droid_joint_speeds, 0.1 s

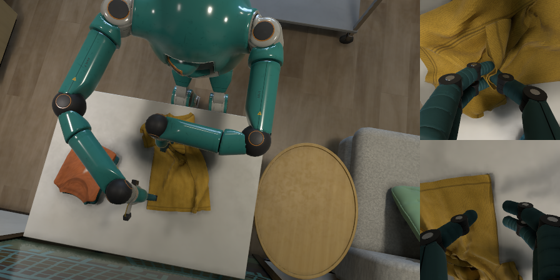R joints 108 42 -76 67 -86 83 -43, 621 -92 84, 2 8 -100, 2 -100 -8, 33, tips 0 -26 145, 12 24 147, -12 25 146. L joints 108 31 -77 103 -93 87 88, 404 -47 62, 0 1 -100, 99 -13 0, 0, tips 0 7 146, 12 -2 147, -12 -5 147. Torso joints 405. Base. Camera 605 156 1179, -20 -4 -98, -17 99 -1

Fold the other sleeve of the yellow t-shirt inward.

[0.01, 0.32, -0.07, 0.66, -0.07, 0.12, 0.17, 0.73, 0.000, 0.000, 0.000, 0.000, 0.000, 0.000, 0.000, 0.000, 0.000, 0.09, 0.37, 0.12, 0.36, 0.18, 0.08, -0.64, 1.00, 0.000, 0.000, 0.000, 0.000, 0.000, 0.000, 0.000, 0.000, 0.000, 0.000, 0.000, 0.000, 0.00]
